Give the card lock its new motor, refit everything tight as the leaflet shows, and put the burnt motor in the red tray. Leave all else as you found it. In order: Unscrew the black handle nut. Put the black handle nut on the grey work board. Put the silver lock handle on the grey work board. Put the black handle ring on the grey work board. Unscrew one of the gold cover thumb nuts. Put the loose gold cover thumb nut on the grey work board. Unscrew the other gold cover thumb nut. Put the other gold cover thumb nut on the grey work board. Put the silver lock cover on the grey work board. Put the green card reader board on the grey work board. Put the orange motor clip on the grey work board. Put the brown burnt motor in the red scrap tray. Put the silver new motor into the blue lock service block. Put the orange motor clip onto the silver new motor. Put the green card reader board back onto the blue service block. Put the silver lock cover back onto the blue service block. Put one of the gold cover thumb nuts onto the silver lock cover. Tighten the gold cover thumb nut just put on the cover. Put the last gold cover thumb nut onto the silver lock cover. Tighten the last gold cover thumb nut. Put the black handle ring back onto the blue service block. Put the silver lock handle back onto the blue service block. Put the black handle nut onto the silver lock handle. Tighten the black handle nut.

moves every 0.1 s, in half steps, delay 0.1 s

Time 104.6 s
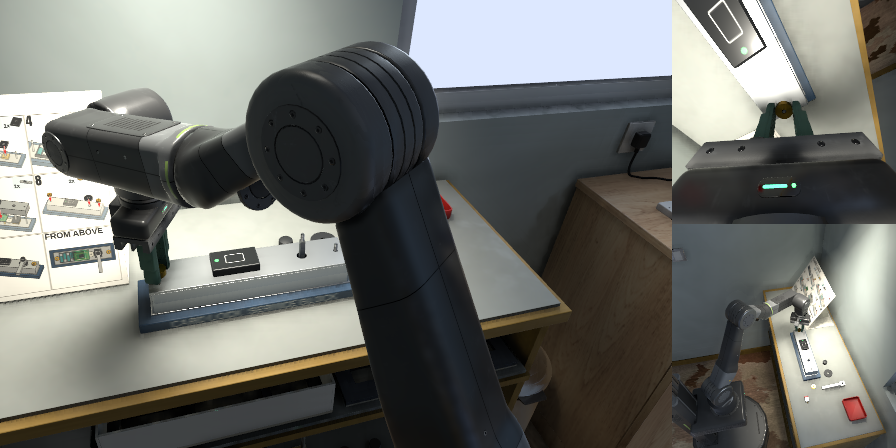C535 R442632393500600500498500400024e501541330

R502498498500384500500
R502498498500384500500
R502498498500382500500
R502498498500382500500
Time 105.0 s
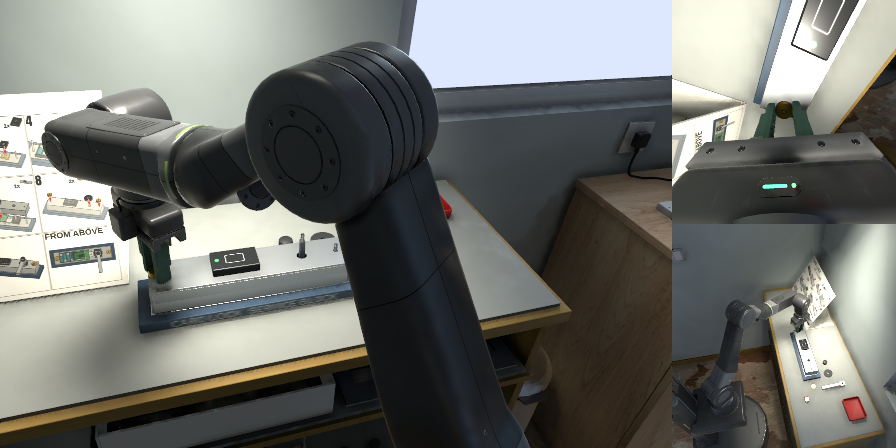C535 R442632393500600500576500436024e501541330

R502498498500384500500
R502498498500384500500
R502498498500384500500
R504498498500384500500
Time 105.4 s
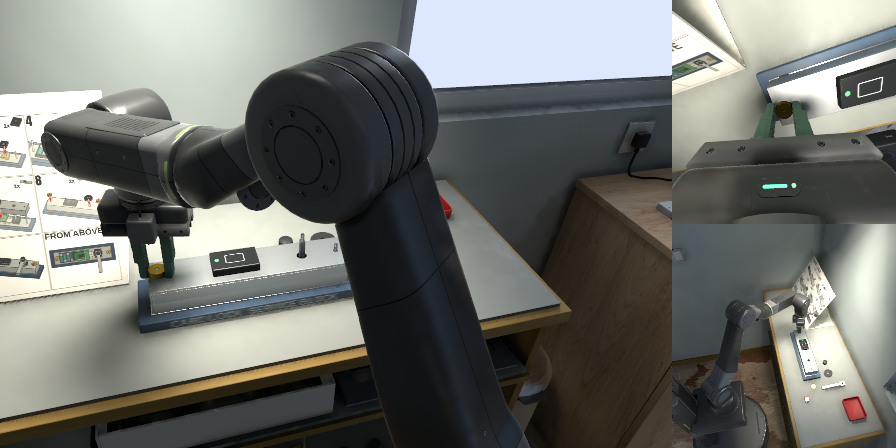C535 R442631393500600500598500519024e501541330

R504498498500384500500
R504498498500384500500
R504498498500384500500
R504498498500384500500
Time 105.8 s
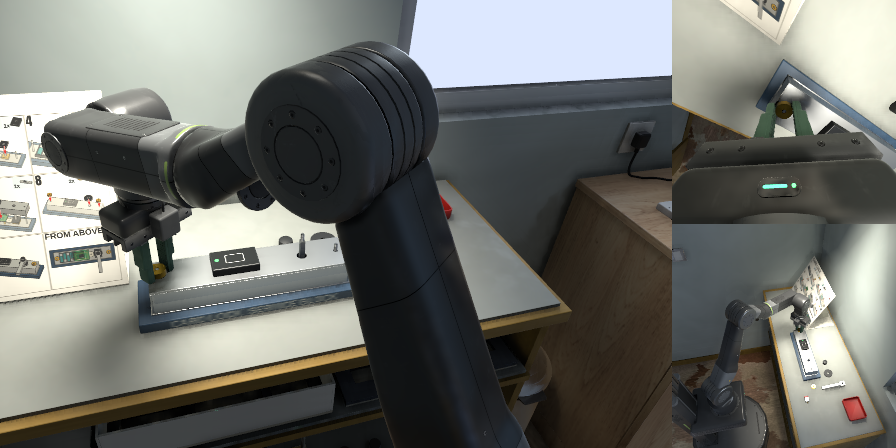C535 R442631393500600500547500588024e501541330

R504498498500384500500
R504498498500382500500
R504498498500382500500
R504498498500384500500
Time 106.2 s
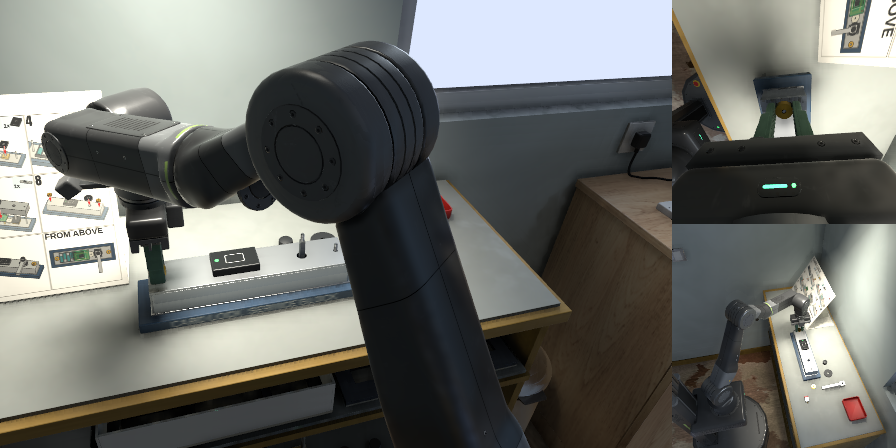C535 R442631393500600500460500592024e501541330

R504498498500384500500
R504498498500384500500
R504498498500384500500
R504498498500384500500
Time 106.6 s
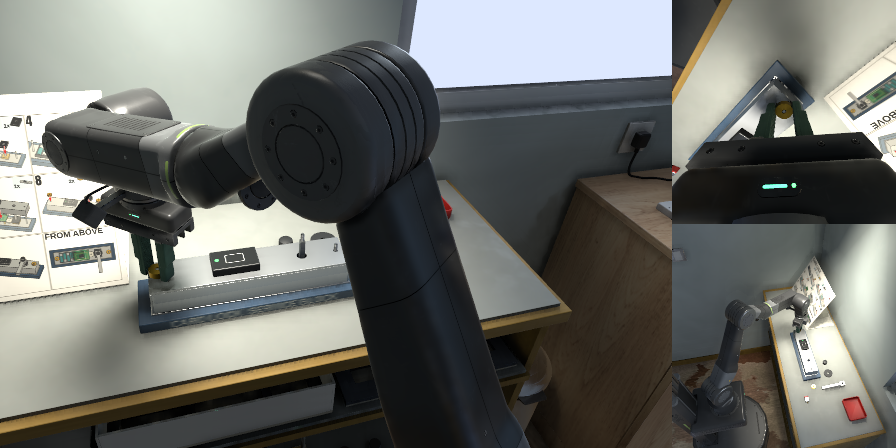C535 R442631393500600500404500527024e501540330

R502498498500384500500
R502498498500392500500
R502498498500432500500
hold
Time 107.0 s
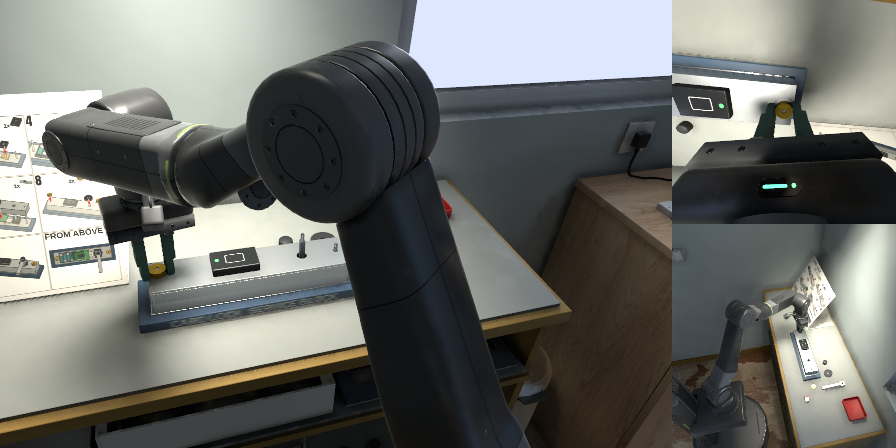C535 R442631393500600500417500444024e501541330

hold
R504498498500500500500
hold
R504498498500500500510
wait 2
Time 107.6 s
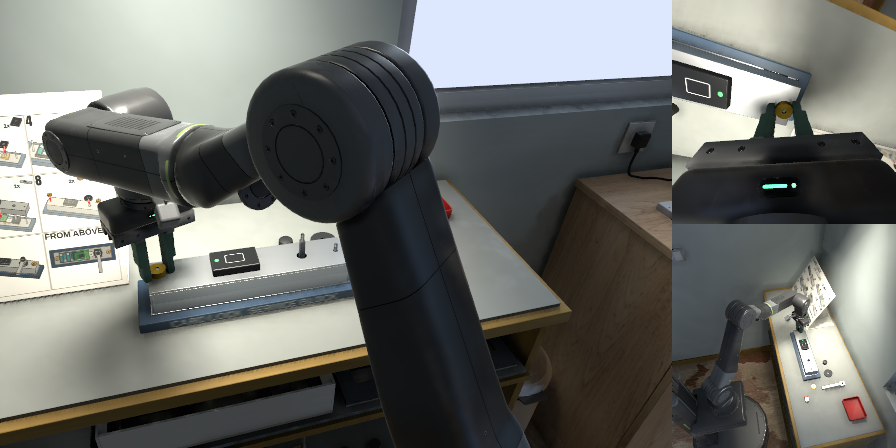C535 R442631393500600500423500436024e501541330

hold
R502498500500508500500
R500498500500550500500
R502498498502594500500
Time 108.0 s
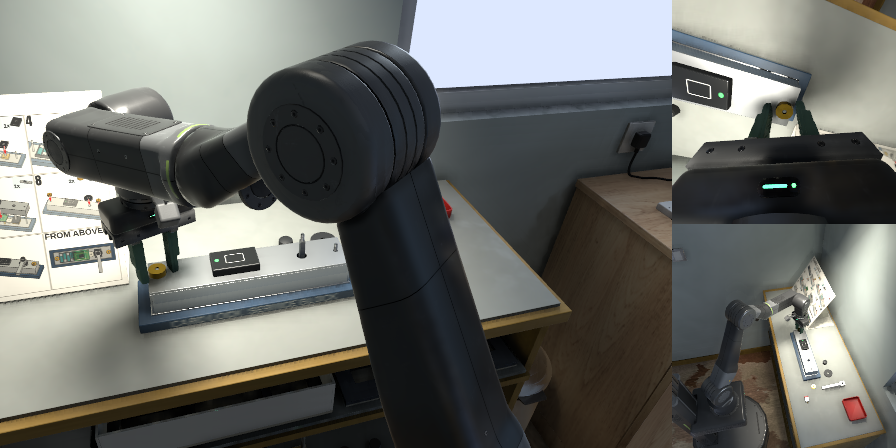C535 R442631393500600500422500438034e501541330

R502498498502612500500
R502498498500616500500
R502498498500616500500
R502498498500616500500
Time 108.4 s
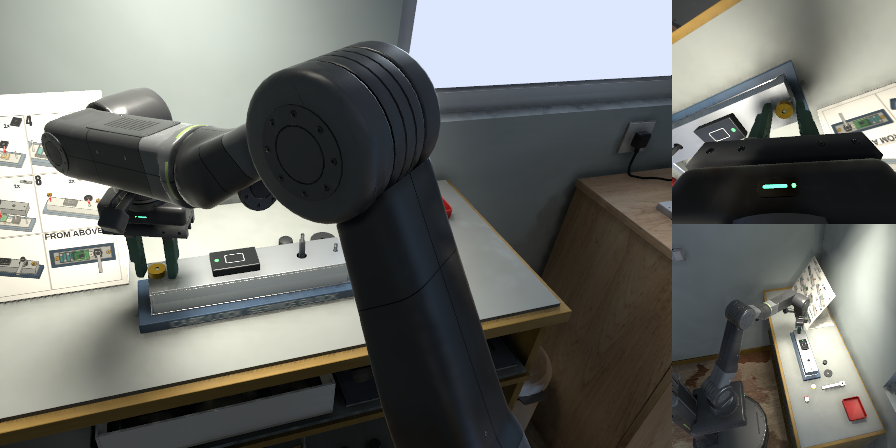C535 R442631393500600500401500512034e501541330

R502498498500616500500
R504498500500616500500
R504498500500616500500
R502498498500618500500
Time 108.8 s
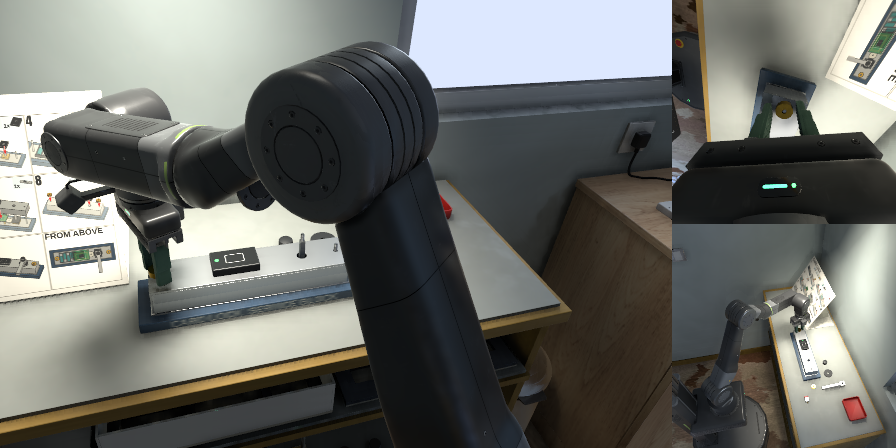C535 R442631393500600500447500585034e501541330

R502498498500618500500
R502496498500616500500
R502498498500616500500
R502498498500616500500
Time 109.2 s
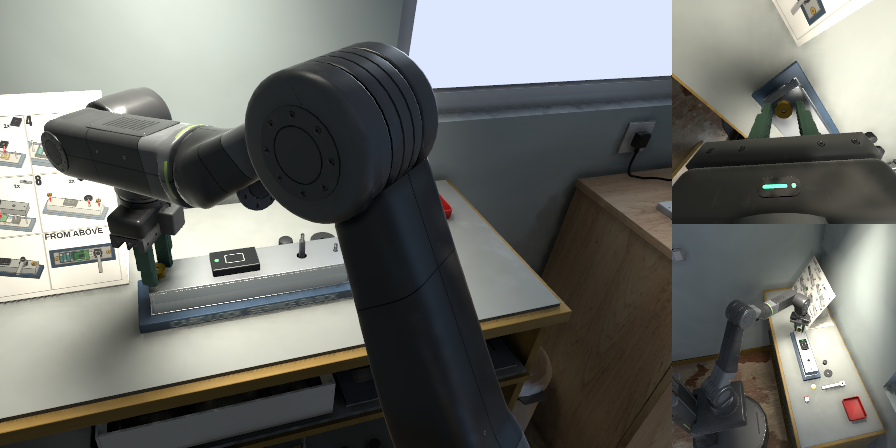C535 R442631393501600500533500594034e501541330

R502498498502616500500
R502498498502616500500
R502498498500616502500
R502498500500616502500
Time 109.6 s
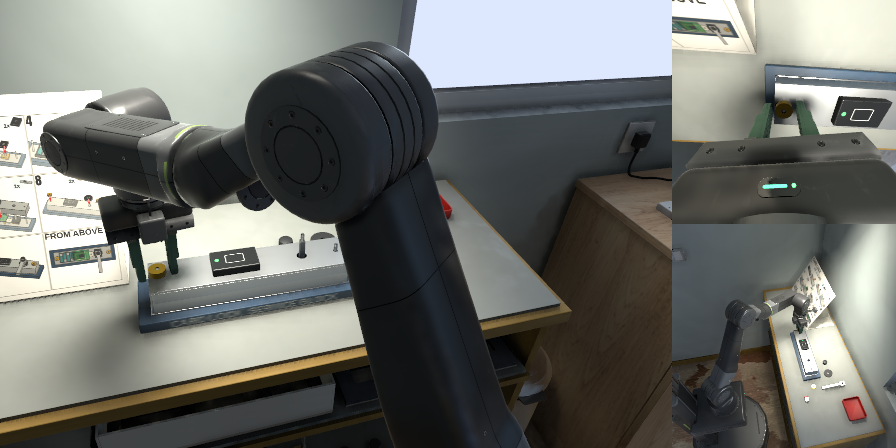C535 R442631393501600500597499523034e501541330

R502498498500616500500
R502498498500616500500
R502498498500616500500
R504498498500616500500
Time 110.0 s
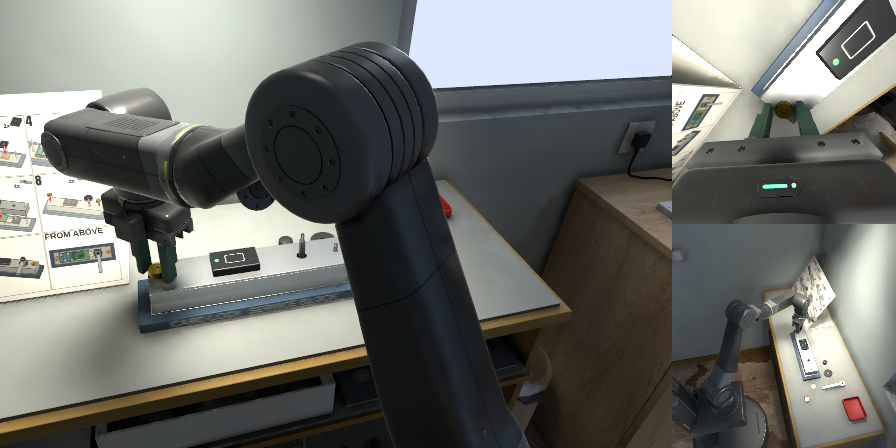C535 R442631393500600500586500448034e501541330

R502498498500616500500
R502496498502618500500
R502498498502618500500
R502498498500608502500
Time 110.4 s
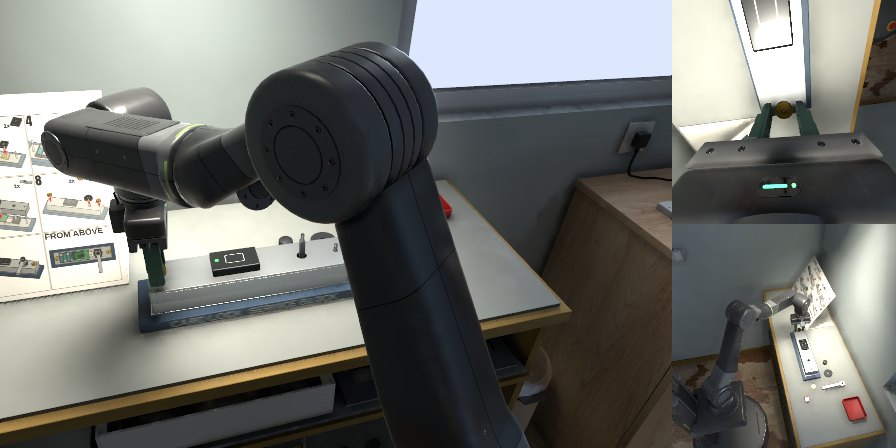C535 R442631393500600500513500401034e501541330

R502498500500566502500
R504498500500522500500
hold
R502498498
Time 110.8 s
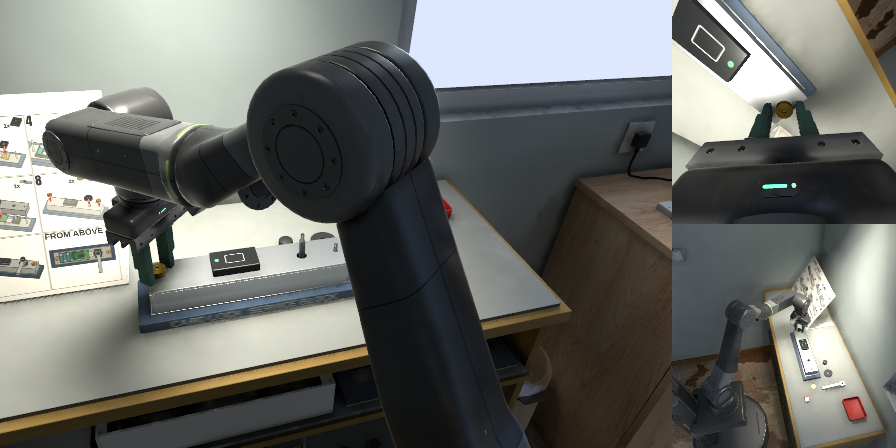C535 R442631393500600500462500408034e501541330

hold
hold
R502498498500500500466
hold
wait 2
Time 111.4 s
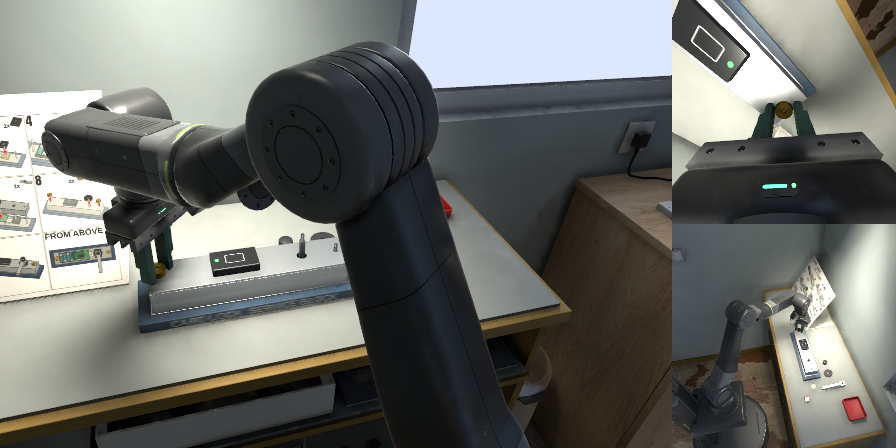C535 R442631393500600500462500407024e501541330

hold
hold
R502498498500474500500
R502498498500426500500
R502498498500394500500
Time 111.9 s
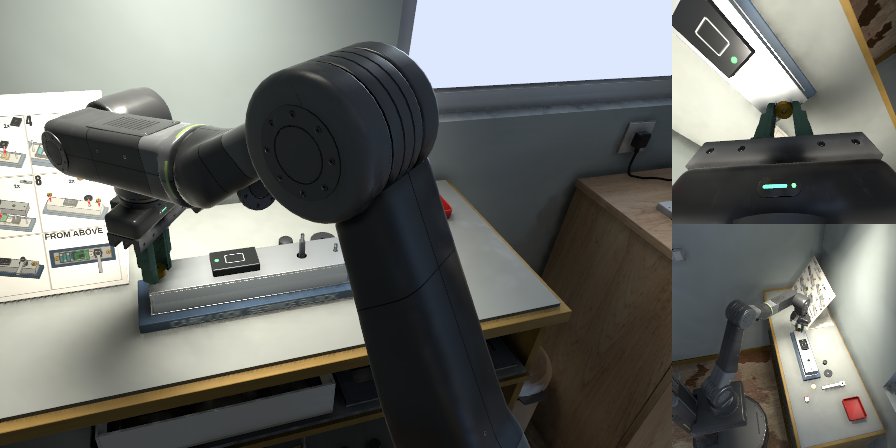C535 R442631393500600500477500403023e501541330

R502498498500386502500
R502498498500384502500
R502498498500384500500
R502498498500384500500
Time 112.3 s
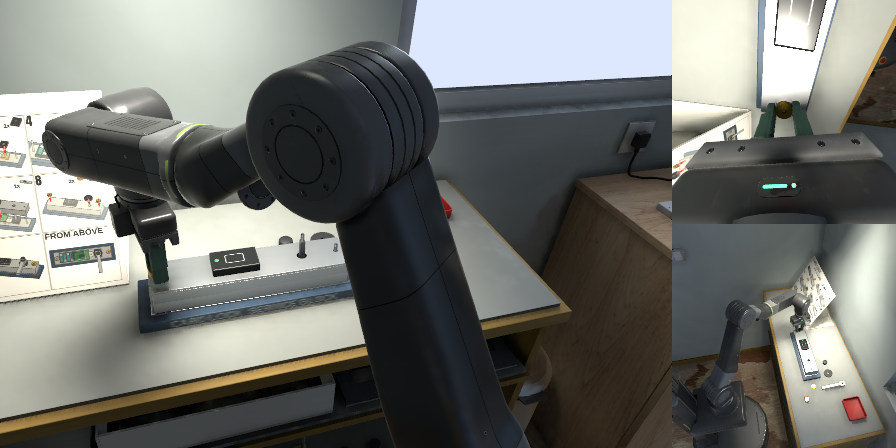C535 R442631393500600500560500420023e501541330

R502498498500382500500
R502498498500382500500
R502498498500384500500
R502498498500384500500
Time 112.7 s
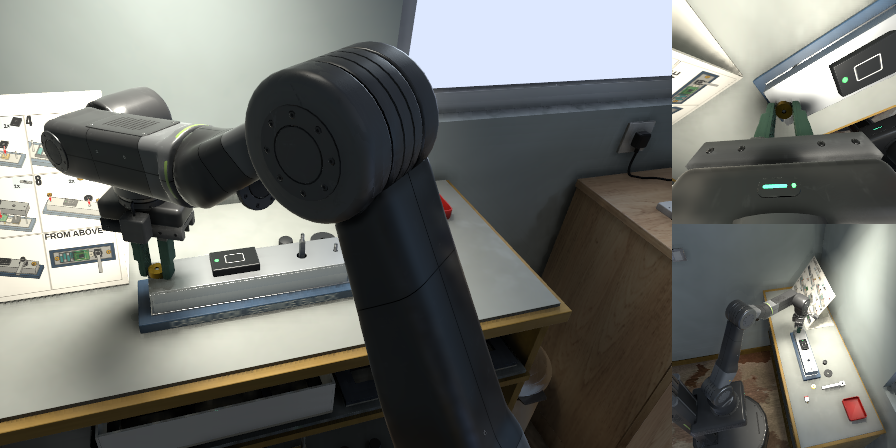C535 R442631393500600500600500497023e501541330

R502498498500384500500
R504498498500384500500
R504498498500384500500
R504498498500384500500
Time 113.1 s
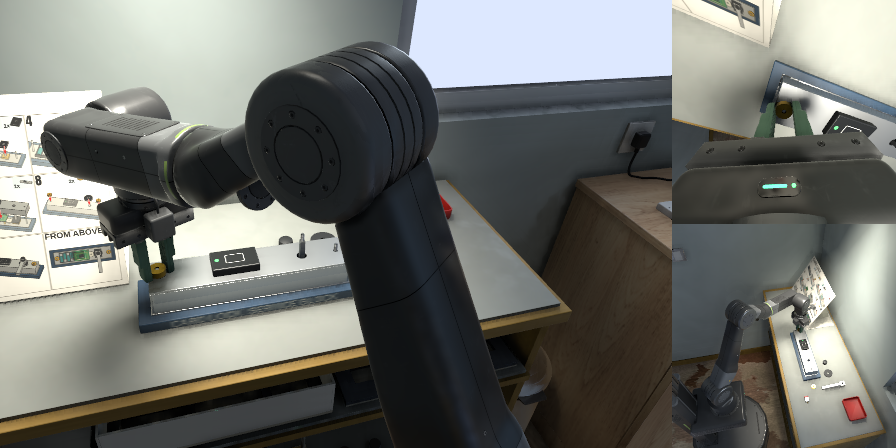C535 R442631393500600500565500576023e501541330

R504498498500384500500
R504498498500382500500
R504498498500382500500
R504498498500384500500
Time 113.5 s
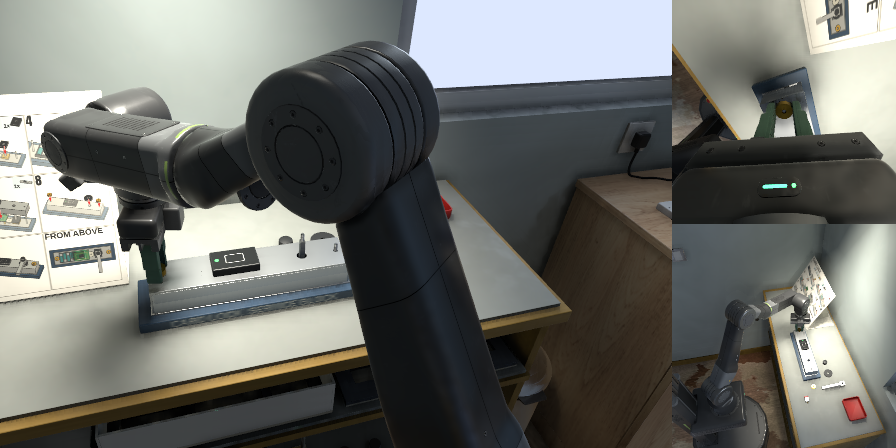C535 R442631393500600500471500596023e501541329

R504498498500384500500
R504498498500384500500
R504498498500384500500
R504498498500384500500
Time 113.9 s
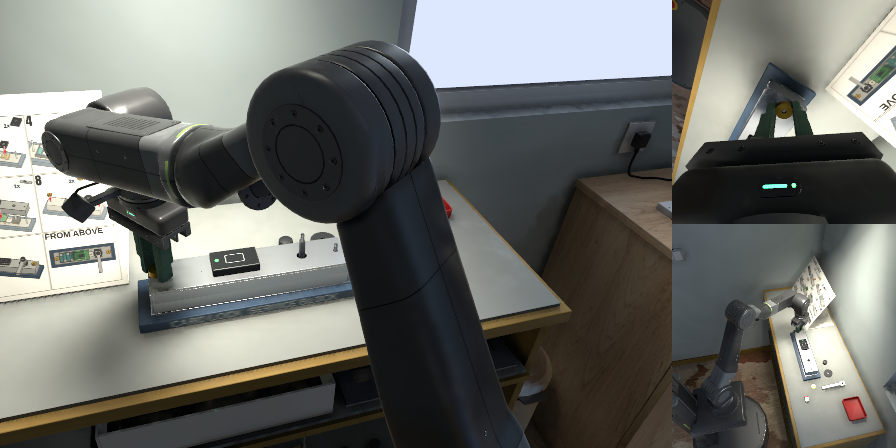C535 R442631393500600500412500548023e501540329

R504498498500384500500
R502498498500384500500
R502498498500384500500
R502498498500410500500
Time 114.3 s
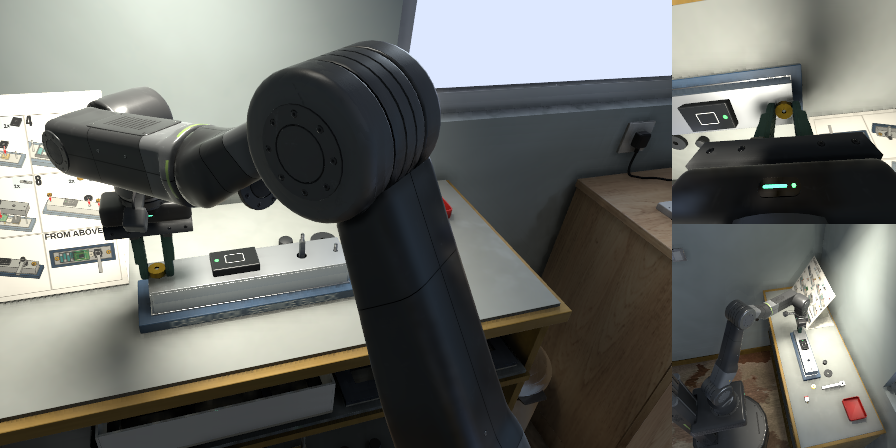C535 R442631393500600500407500462023e501540330

R504498498500456500500
hold
hold
R502498498500502500510
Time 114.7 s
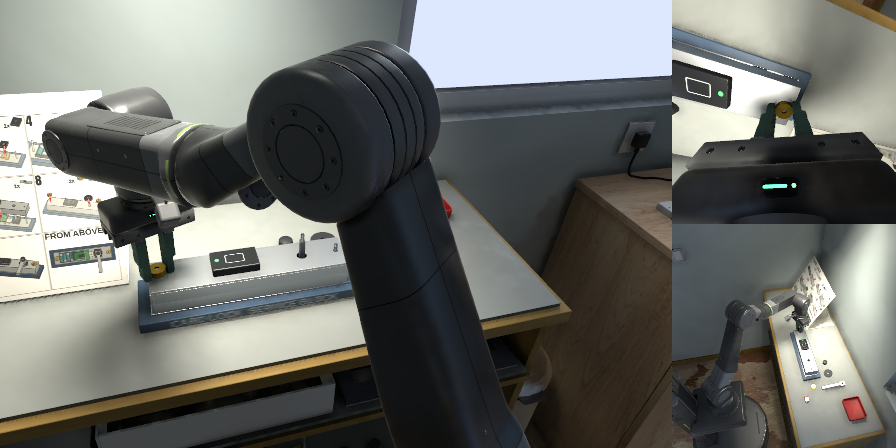C535 R442631393500600500423500436023e501540330

hold
hold
hold
R502498500500508500500
R502498500500548500500
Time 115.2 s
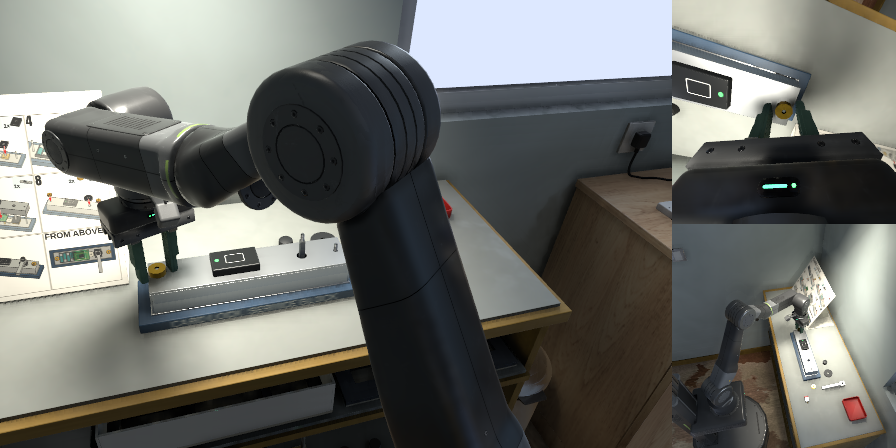C535 R442631393500600500423500436033e501541330

R504498498500594500500
R504498498500614500500
R502496498500616500500
R502498498500616500500
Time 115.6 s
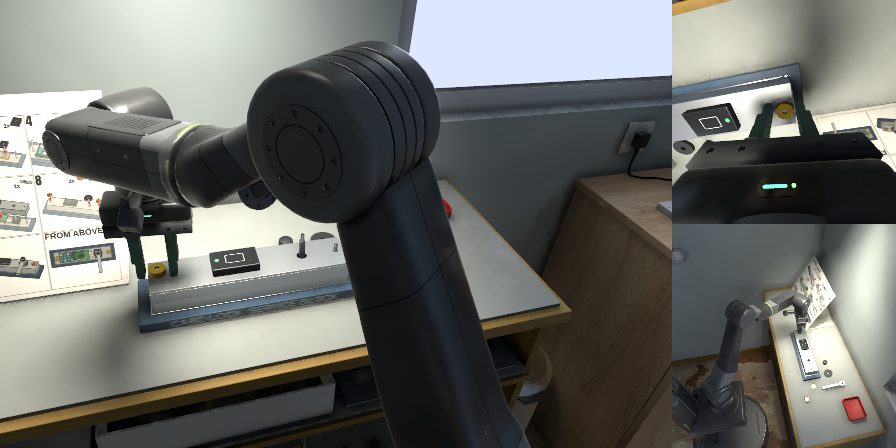C535 R442631393500600500400500490033e501541330

R502498498500616500500
R502498498500616500500
R502498498500616500500
R502498498500616500500
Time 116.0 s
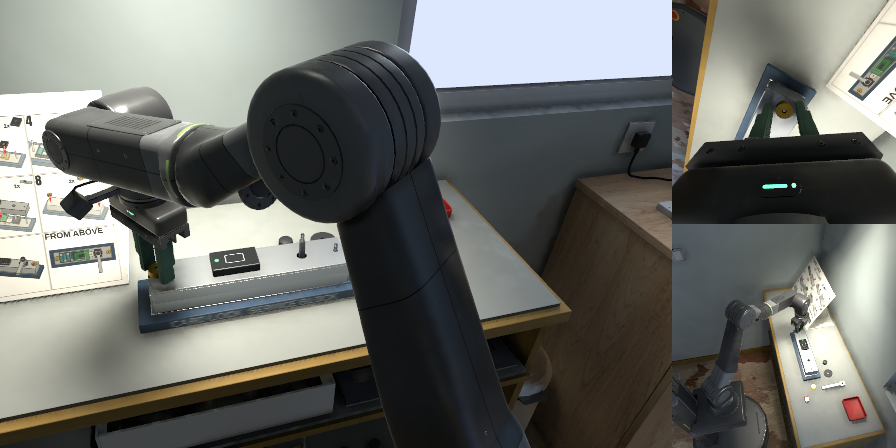C535 R442631393500600500430500571033e501541330

R502498498500616500500
R502498498500616500500
R502498500500616500500
R504498500500616500500
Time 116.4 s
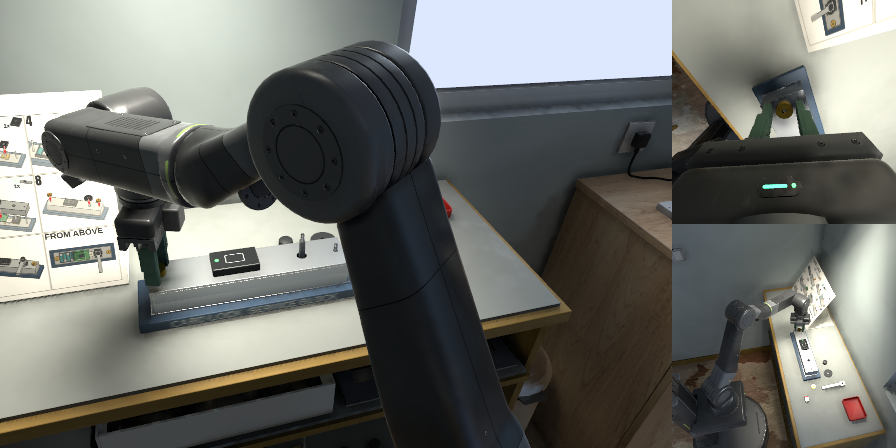C535 R442631393500600500511500599033e501540329

R504498498500616500500
R502498498500618500500
R502498498500618500500
R502498498500616500500
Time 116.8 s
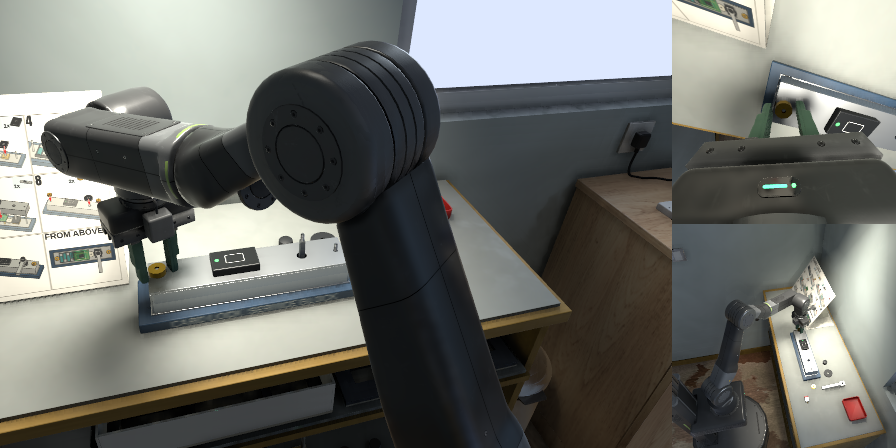C535 R442631393500600500584500554033e501541330

R502498498500616502500
R502498498500616502500
R502496498500616500500
R502498498500616500500
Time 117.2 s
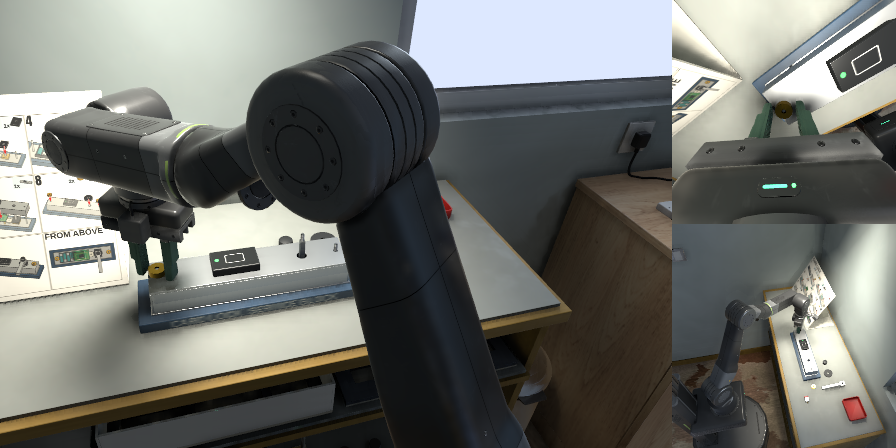C535 R442631393500600500595500468033e501541330

R502498500500616500500
R502498500500616500500
R502498498500616500500
R502498498502616500500
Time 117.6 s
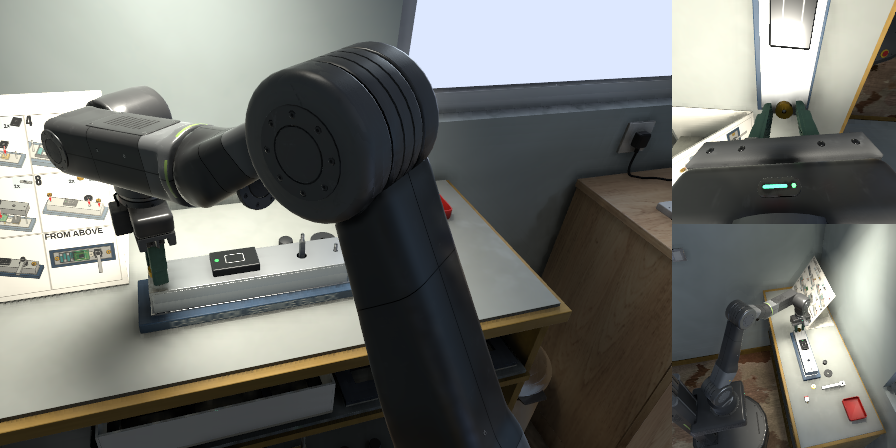C535 R442631393500600500535499406033e501541330

R502498498502608500500
R502498498500568502500
hold
hold
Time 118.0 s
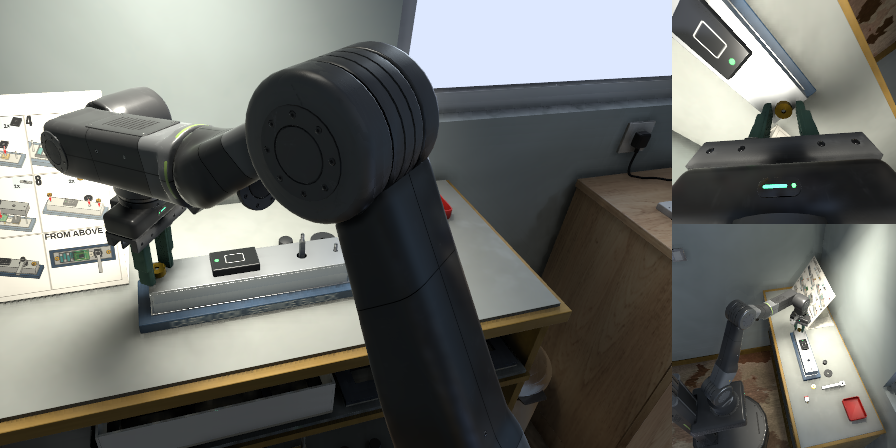C535 R442631393500600500463500407033e501541330

hold
R502498498500500500467
hold
hold
hold
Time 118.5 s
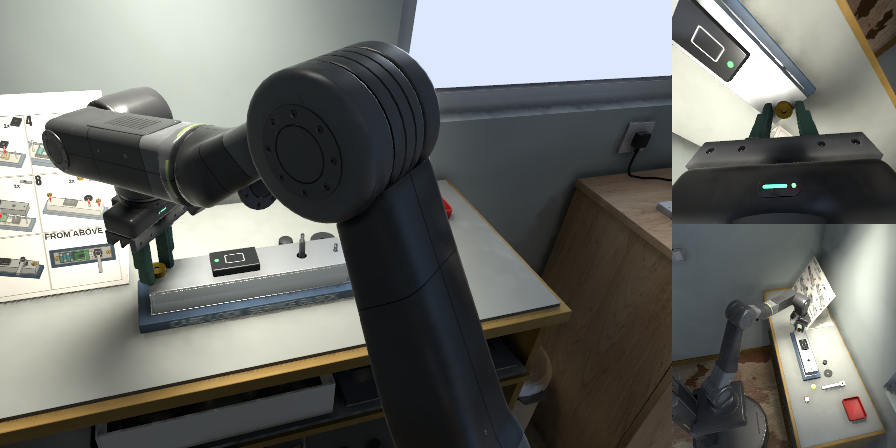C535 R442631393500600500462500408024e501541330

hold
hold
R504498498502474500500
R504498498502426500500
R502498498500394500500
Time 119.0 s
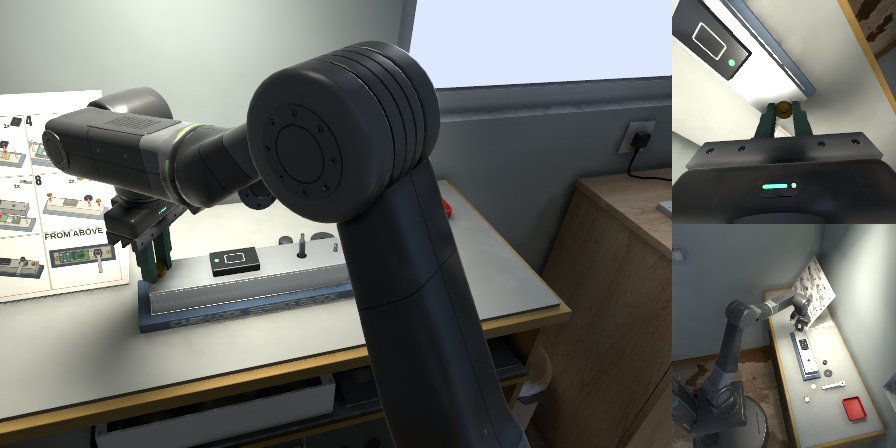C535 R442631393500600500470500405022e501540330

R502498498500384498500
R502498498500384500500
R502498498500384500500
R502498498500384500500
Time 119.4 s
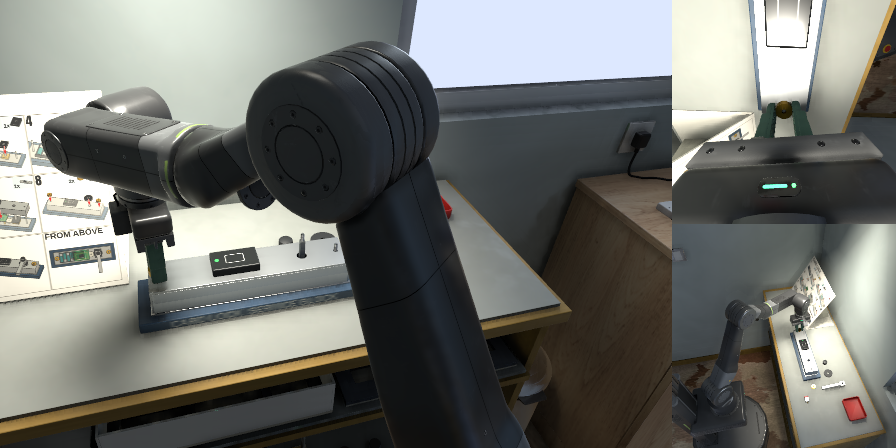C535 R442631393500600500551500414022e501541330

R502498498500384500500
R504498498500384500500
R504496498500384500500
R504498498500382500500
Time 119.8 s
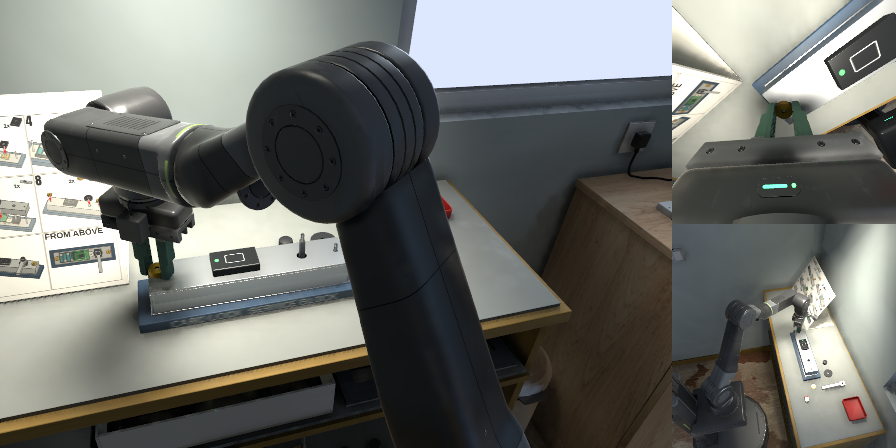C535 R442631393500600500599500485022e501541330

R502498498500382500500
R502498498500384500500
R502498498500384500500
R502498498500384500500
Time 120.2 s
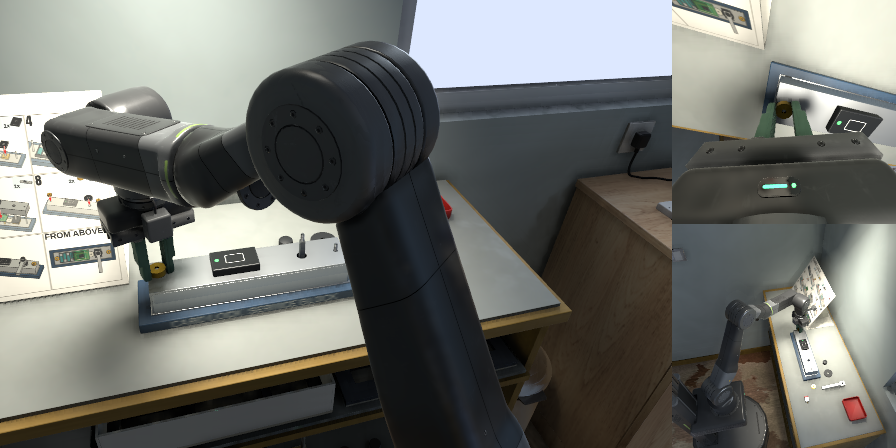C535 R442631393500600500573500568022e501541330

R502498498500384500500
R504498498500384500500
R504498498500384500500
R504498498500384500500
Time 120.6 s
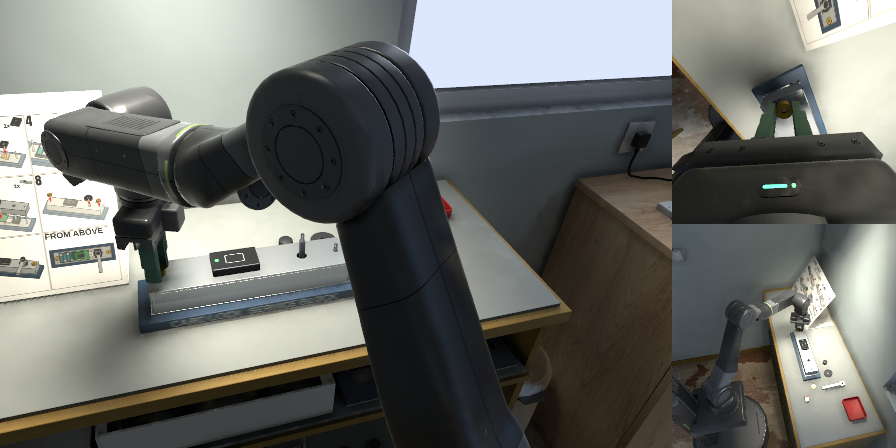C535 R442631393500600500493500600022e501541330

R502498498500382500500
R502498498500382500500
R502498498500384500500
R502498498500384500500
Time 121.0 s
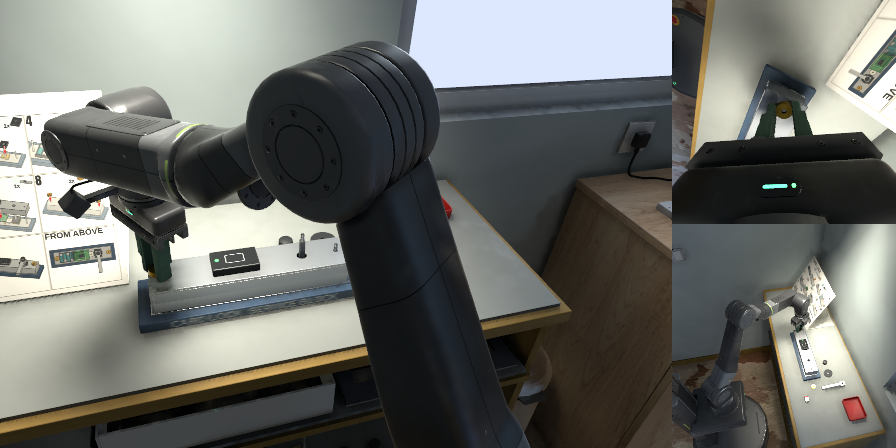C535 R442631393500600500412500548022e501541330

R504496498500384500500
R504496498500384500500
R504498498500384500500
R502498498500410500500
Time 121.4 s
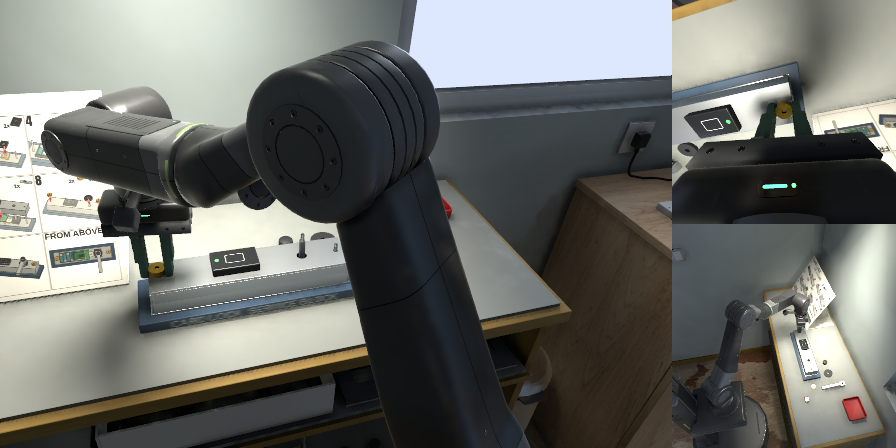C535 R442631393500600500404500472022e501540329

R502498498500456500500
hold
hold
R504498498500502500511
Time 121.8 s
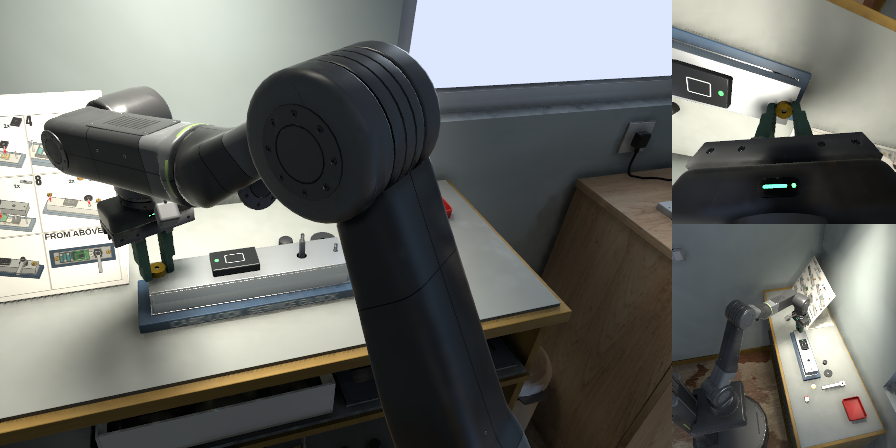C535 R442631393500600500423500436022e501541330

hold
R504498498500500500500
hold
R502498500500508500500
R500498500500550500500
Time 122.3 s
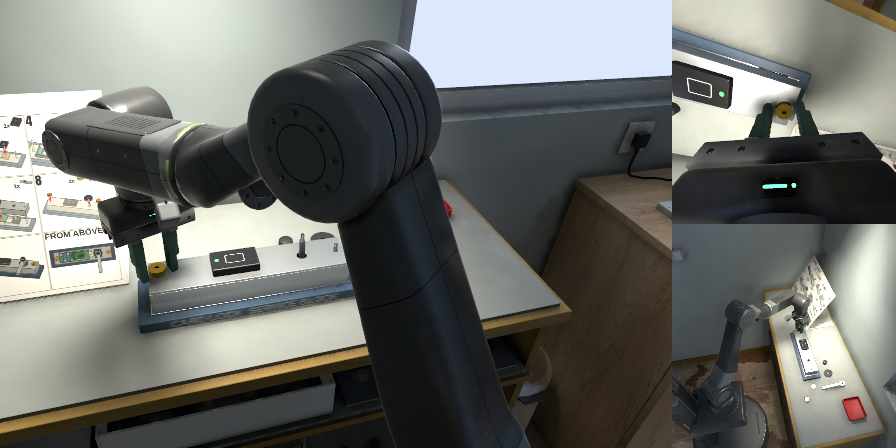C535 R442631393500600500423500436033e501540329

R502498498500594500500
R502496498500612500500
R502496498500616500500
R502498498500616500500
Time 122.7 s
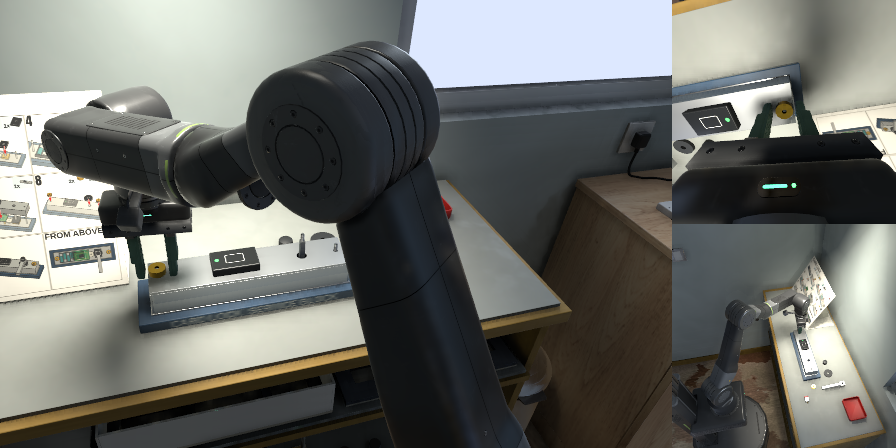C535 R442631393500600500400500501033e501541330

R502498498500616500500
R502498498502616500500
R502498498502616500500
R502498498500616500500
